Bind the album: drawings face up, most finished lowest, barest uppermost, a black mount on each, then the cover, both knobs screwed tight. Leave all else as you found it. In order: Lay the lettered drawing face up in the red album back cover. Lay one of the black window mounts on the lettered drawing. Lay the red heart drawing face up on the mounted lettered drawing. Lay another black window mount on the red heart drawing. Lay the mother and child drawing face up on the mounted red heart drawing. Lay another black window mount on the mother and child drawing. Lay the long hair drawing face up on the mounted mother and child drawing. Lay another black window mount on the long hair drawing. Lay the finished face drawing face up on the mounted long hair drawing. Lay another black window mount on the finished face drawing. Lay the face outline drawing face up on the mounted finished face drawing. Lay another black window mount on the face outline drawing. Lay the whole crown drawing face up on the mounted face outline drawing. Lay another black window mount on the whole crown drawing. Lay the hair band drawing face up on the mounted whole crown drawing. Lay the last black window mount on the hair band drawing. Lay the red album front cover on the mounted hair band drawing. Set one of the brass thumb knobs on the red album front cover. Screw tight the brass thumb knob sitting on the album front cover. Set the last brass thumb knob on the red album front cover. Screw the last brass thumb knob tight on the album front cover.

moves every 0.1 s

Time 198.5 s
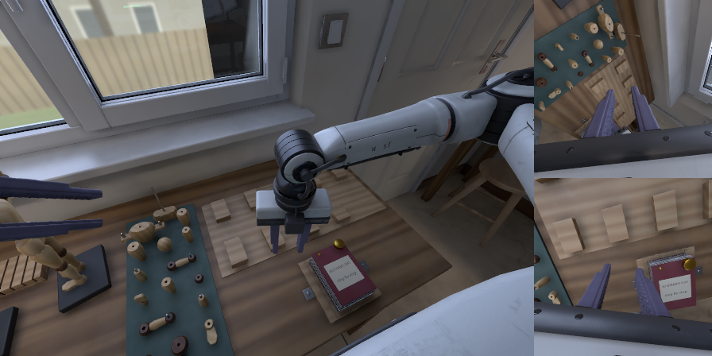C544 R513619312501600500600499504044e585537321 L440565299525577559485443581029e371526206

R472495492500460501500
R472495492500460501500
R472495492500460500500
R473496493500460500500e470496505
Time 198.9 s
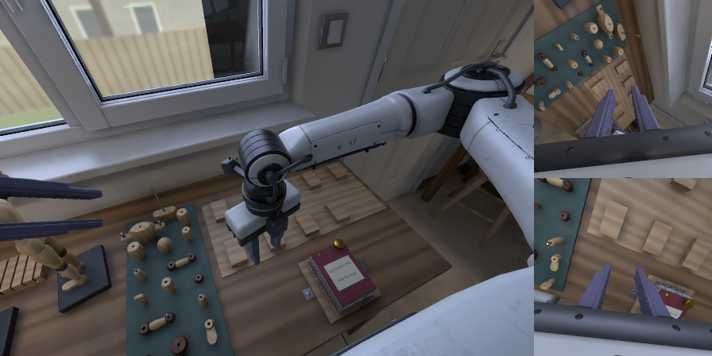C544 R499616308501600500575499566044e572536325 L440565299525577559485443581029e371526206

R476496494500462501500e476494503 Le500497498
R484497495500470501500
R492499497500480500500
R497500499500490500500
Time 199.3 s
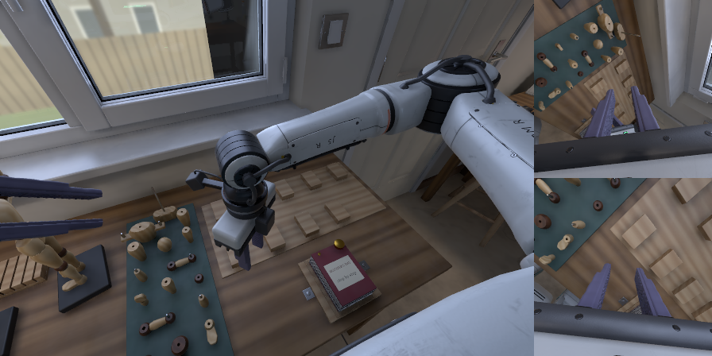C544 R493615307500600500543500590044e564535326 L440565299525577559485443581029e371525206

hold
hold
B500500501
B499500507
B497500519
